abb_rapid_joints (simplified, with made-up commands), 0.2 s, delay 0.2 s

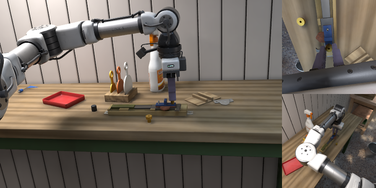R joints -67 94 84 99 -95 -95 -8, 735 153 59, 0 0 -100, 42 91 0, 17. Torso joints 529. Base. Camera 342 -650 401, 32 88 -35, 92 -37 -9
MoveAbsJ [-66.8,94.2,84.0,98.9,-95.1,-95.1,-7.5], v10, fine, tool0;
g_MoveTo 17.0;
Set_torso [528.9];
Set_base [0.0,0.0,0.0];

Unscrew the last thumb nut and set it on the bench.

MoveAbsJ [-66.9,96.0,85.4,98.9,-96.5,-93.5,-61.8], v40, fine, tool0;
g_MoveTo 10.5;
Set_torso [528.1];
Set_base [-0.2,0.1,0.0];
